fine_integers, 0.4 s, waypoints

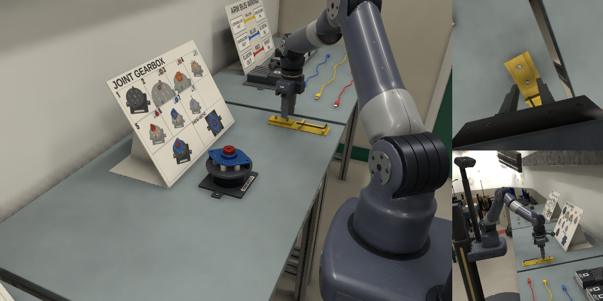R 417 -447 45, 0 -1 -100, -18 -98 1, 38. Base. Camera 114 700 584, 36 -78 -51, -91 -42 0
41715,-44674,4459,31225,-2861,3,3837,0,0,0

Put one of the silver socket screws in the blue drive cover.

41780,-44578,2839,31215,-2856,21,2091,2,0,0
